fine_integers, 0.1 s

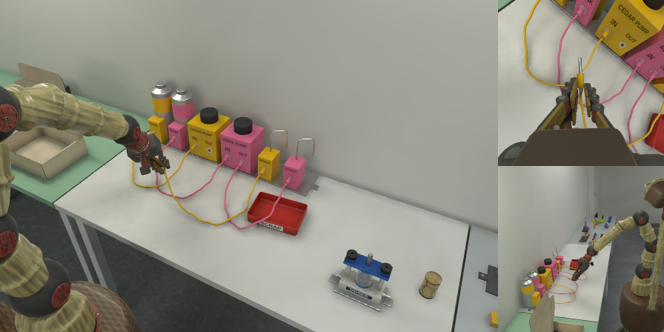R 567 87 121, 52 9 -85, 58 -76 28, 12. Base. Camera -202 -669 954, 68 38 -63, 48 -88 0
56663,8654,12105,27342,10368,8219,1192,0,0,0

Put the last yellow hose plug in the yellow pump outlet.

58770,7799,11637,28560,8334,7598,4,-2,-1,0
